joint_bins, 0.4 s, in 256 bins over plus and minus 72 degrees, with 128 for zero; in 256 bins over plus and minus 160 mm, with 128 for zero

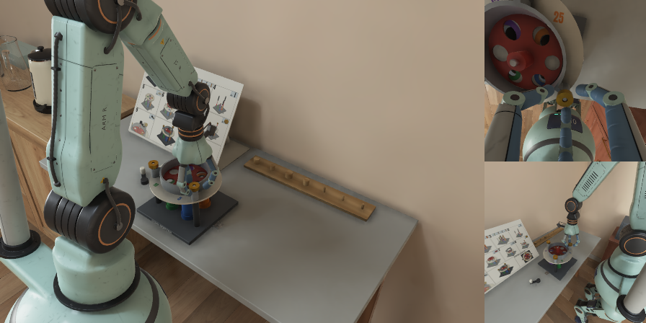R joints -8 1 138 -2 34 119, 284 40 156, -1 0 -100, -34 -94 1, 40, tips 0 -28 147, 25 13 147, -23 15 147. Torso joints 280. Base. Camera -310 -558 847, 64 48 -59, 61 -79 1

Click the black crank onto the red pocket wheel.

128 125 127 128 132 128 73 128 128 128 128 128 128 128 127 128 128 128 128 128
